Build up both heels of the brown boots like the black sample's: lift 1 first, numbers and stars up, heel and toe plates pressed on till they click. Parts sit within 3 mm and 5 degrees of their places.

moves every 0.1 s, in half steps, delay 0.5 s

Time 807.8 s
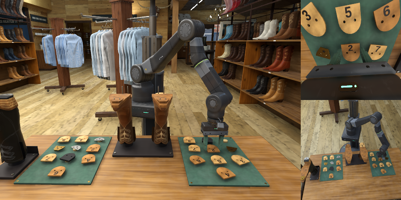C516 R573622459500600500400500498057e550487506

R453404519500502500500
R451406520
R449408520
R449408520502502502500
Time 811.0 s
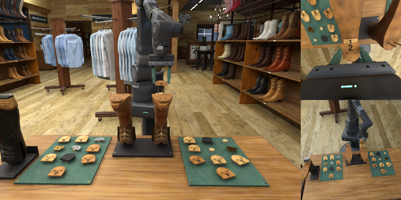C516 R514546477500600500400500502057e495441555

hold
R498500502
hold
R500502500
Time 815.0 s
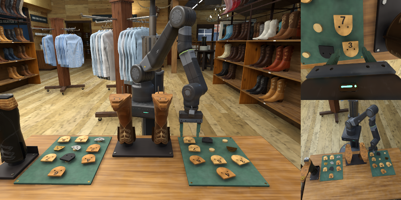C516 R550617481500600500400500507070e541471514

R500526500502502500500
R500520500
hold
hold
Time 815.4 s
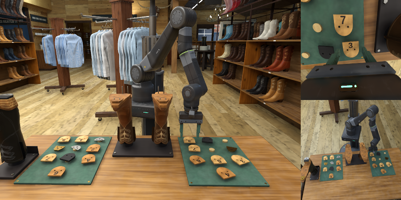C516 R550617481500600499400500507070e541472514

hold
R498500502500500500476
hold
hold
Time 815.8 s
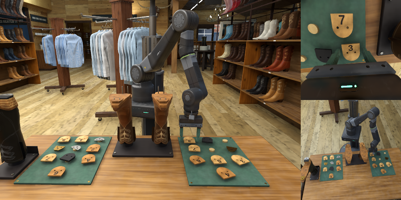C516 R550622481500600500400500508070e544476511

hold
hold
hold
R500486500
R498464500
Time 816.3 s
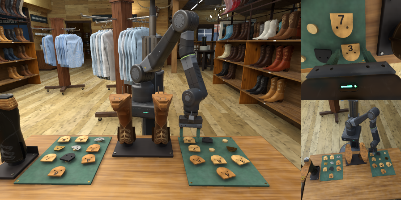C516 R550622481500600500400500508070e544476511

R496438500
R492412501
R488398499500498500500
R484394499
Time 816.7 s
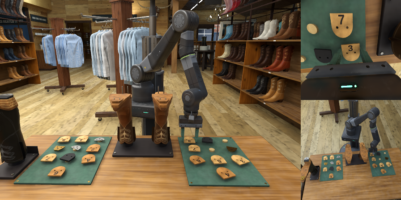C516 R550622481500600500400500508056e544476511

R484394497500498500500
R482394497
R480394497500498500500
R478394498
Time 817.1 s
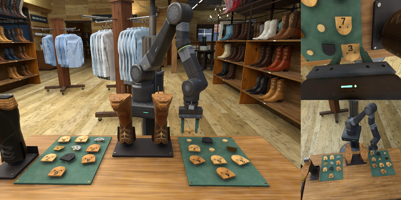C516 R549607480500600500400500507056e537467517

R476394496500498500500
R476396496500496500500
R470398496
R462400497500498502500
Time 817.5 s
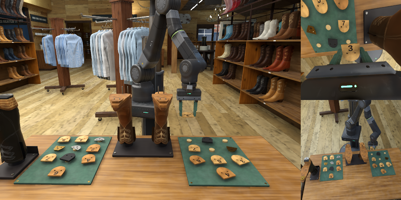C516 R546585480500600500400500506056e524454530

R446414496500498502500
R428434497
R415462496500498500500
R416490498
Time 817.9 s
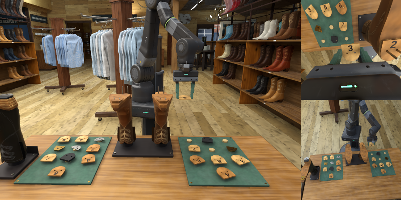C516 R541562479501600500400501504056e510446542

R428506499
R446510498
R466508498
hold
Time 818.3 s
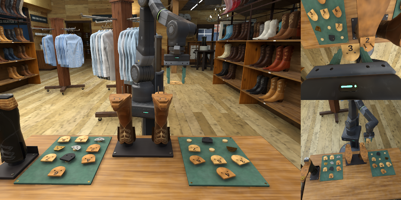C516 R528545478500600500400500502056e500442552

hold
hold
R498510502502500500500
R498520502502502500500
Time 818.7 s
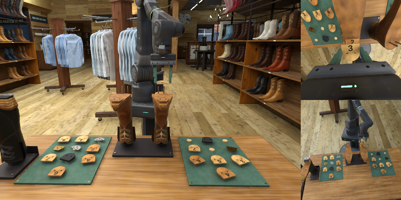C516 R515546477500600500400500502056e495441555

R500524500
R500518500
hold
R498502502
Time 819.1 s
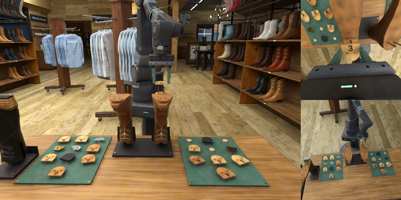C516 R514547477500600500400500502056e495441555

hold
hold
R500516500
R500532500
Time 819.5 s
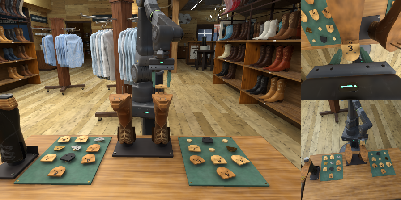C516 R514551477500600501400500503056e496441552

R500536500
R498526502500500500510
R498516502
hold
hold
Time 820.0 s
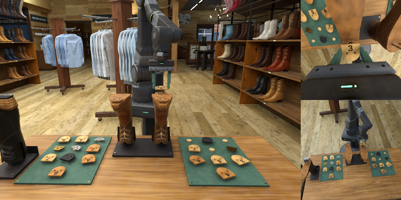C516 R514554478500600501400500503056e496441552

R498494500
R498472500
R500450500500500500503
R508436495
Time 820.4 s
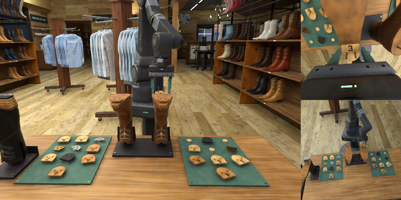C516 R514559478500600501400500503066e498442548

R521438486
R548460468500498500500
R573486451500494500500
R584512444500492500500
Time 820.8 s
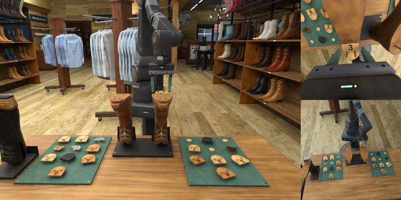C516 R514555477500600501400500503069e498442549

R584530444500490498500
R576546446500488498500
R568556447498486498500
R558566446498484498500
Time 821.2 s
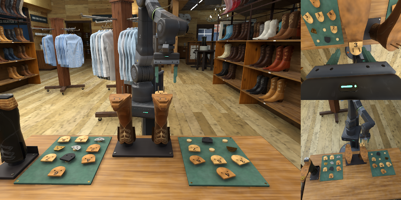C516 R521544473500600501400500502069e497441552

R550574446498484498500
R544578445498484498500
R540580443498486498500
R538580443498486498500
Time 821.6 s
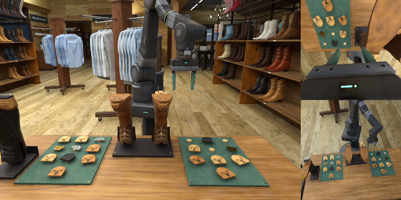C516 R538552460500600501400500494069e508447537

R536580443498486498500
R536578443498486498500
R536580443498488498500
R536580445500490498500
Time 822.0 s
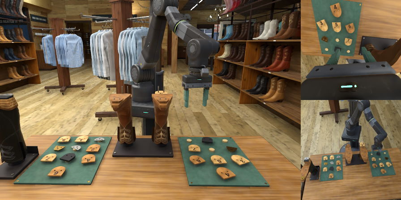C516 R550568448500600500402500482069e520456522

R536580445500492498500
R536580443498494498500
R534578443498496500500
R532572450498498500500
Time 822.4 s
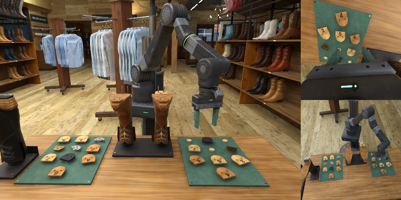C516 R558585436501600500404501472069e529470508

R529564456
R521548464
R514534475
R507516489
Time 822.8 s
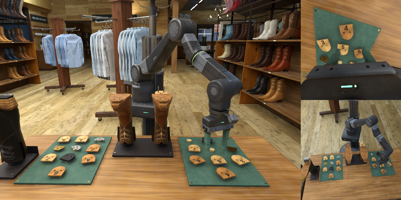C516 R566603423502600500406501467069e537487495

hold
R500496502
hold
hold
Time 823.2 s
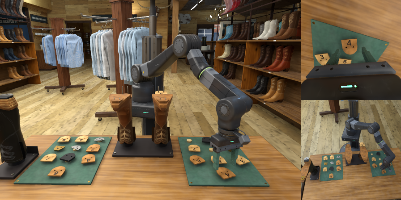C516 R572615414501600500406501466069e542504487

hold
hold
R498496502
hold
hold
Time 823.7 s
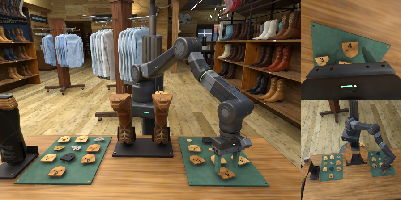C516 R573617413501600499406501466069e543507486

hold
R500512504500500502500
R502524506
R502526504502500502500
R500516502
R498508502
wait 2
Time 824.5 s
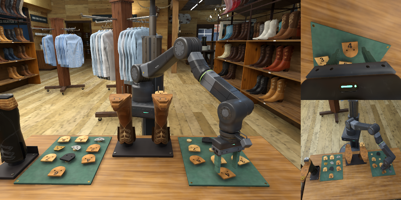C516 R573618414501600499406501466069e543508486

R500498502500500500476
hold
hold
hold
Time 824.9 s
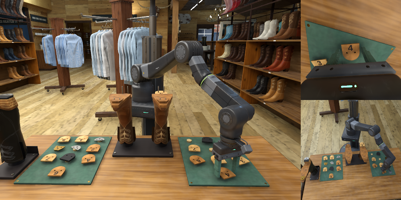C516 R573622414500600501406500466069e544511485

hold
hold
R498484502
R496462502
R491438513498502500500
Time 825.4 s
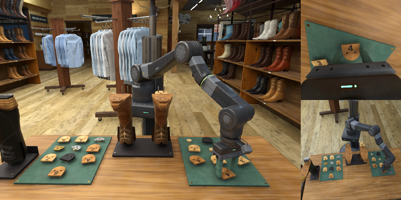C516 R573622414500600501406500466055e545511485

R480418528
R469406542500504500500
R462408551502506500500
R458412557502508500500
R456414559500510500500
R454414559500512502500
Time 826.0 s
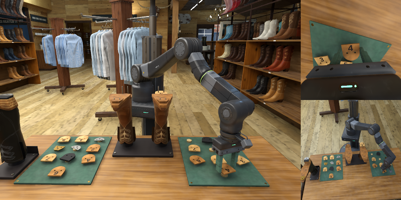C516 R572615415500600500406500467055e543506487

R454416559502514502500
R454418561502516500500
R454418561500516500500
R454418561500516502500
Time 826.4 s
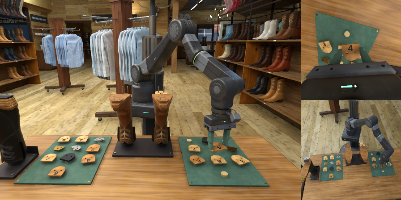C516 R565596425501600500404500471055e537485496

R454418561502516502500
R452420562502514500500
R448422562500514500500
R442426562500514500500
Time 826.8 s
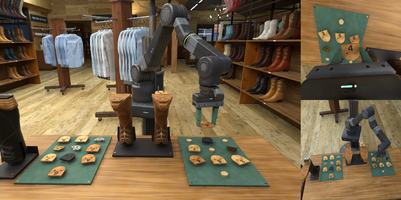C516 R555579437500600500402500481055e528468509

R438430563502512500500
R430444563502508500500
R423460566500506502500
R420478564500504502500
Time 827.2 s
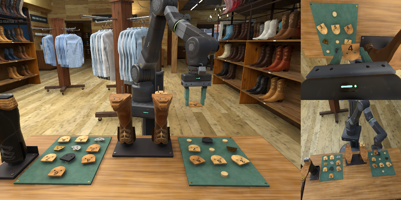C516 R546562450500600500400500492055e517454524

R424494558
R437504547
R454508533
R471506520
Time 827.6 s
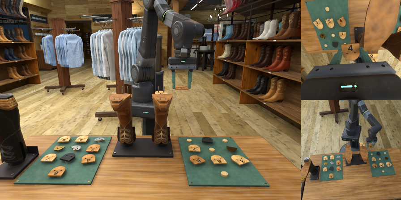C516 R533547463501600500400501500055e505445540

R487502509
hold
hold
hold
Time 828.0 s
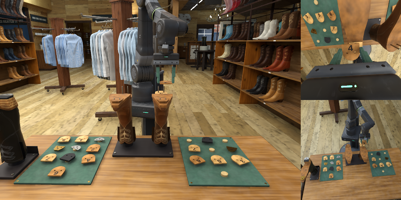C516 R517545475500600500400500502055e496441553

hold
R500500500
hold
R500500500
hold
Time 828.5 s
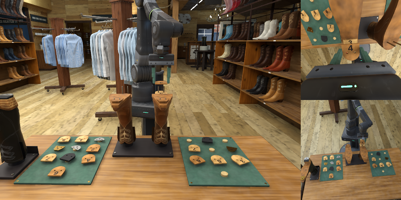C516 R514546478500600500400500502055e495441555

hold
R498512502
R498522502
R500522502
R500516500
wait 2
R498500502
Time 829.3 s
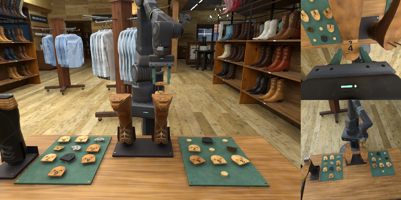C516 R514548478500600500400500502055e495441555

hold
hold
hold
R500514500
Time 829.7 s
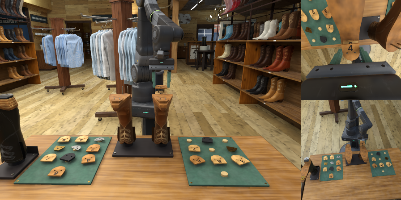C516 R514551478500600500400500502055e496441553

R500528500
R500530500
R498522500500500500511
R498512502
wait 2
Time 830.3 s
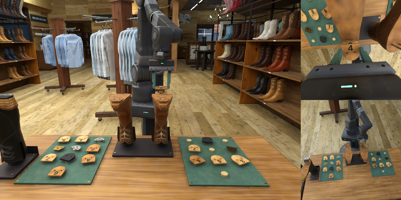C516 R514553478500600500400500502055e496441552

R498494500
R498474500
R502452500
R512438493
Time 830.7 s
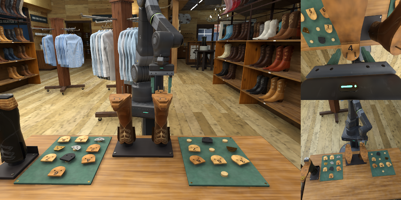C516 R514557478500600500400500502066e498442549

R525440482
R549466462500498500500
R572494449
R584520444500498500500
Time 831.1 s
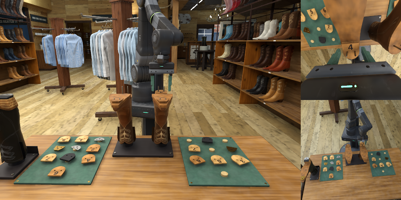C516 R514554477500600500400500502066e497442550

R583538450500496498500
R575556456498494498500
R567568461
R560578464498496500500
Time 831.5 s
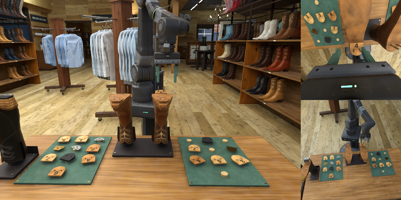C516 R522544472500600500400500501066e497442551

R554584466498494500500
R548588466
R546588467498496498500
R544590467500496498500
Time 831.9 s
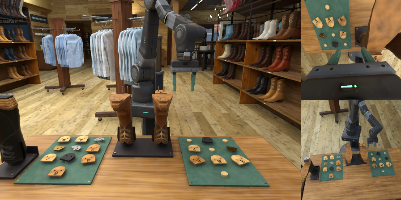C516 R539554461500600500400500498066e509447537

R544588467500496498500
R544588467498496498500
R544588467
R544590469498498500500
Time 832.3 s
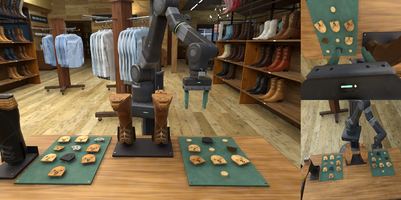C516 R551572453499600499400499496066e521456524

R542588469
R540580471
R536570473
R527556480
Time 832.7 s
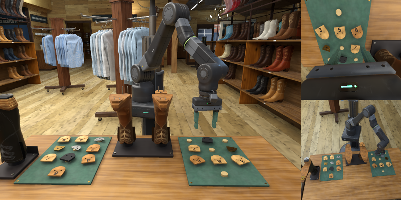C516 R560591446500600499400500493066e532468511

R517538487
R510518493
hold
hold
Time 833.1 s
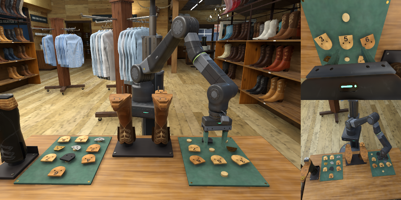C516 R570609439499600499400499492066e542484501

hold
hold
hold
R498496502
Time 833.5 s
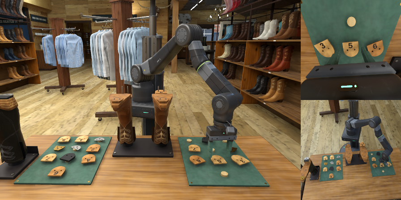C516 R573617436499600499400499492066e546493497

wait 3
R498512502502500500500
R498524502
R498526502502500500500
R500518502
